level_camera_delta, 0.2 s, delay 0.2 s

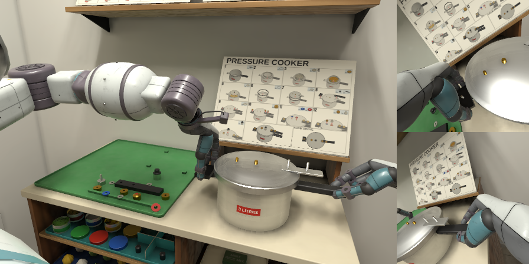R 358 345 590, -78 57 27, 33 0 94, 11, tips 22 37 153, 23 81 154, 9 55 78. L 26 345 704, 0 100 -1, -33 -1 -94, 63, tips 22 -15 153, 34 -98 154, 9 -98 154. Base. Camera 455, 0 32 95, 100 -1 0

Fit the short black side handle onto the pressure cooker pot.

R500500500500500500489t504530489i505472489m500500500 L500500500500500500502t501501500i500499500m500499500 B500500500
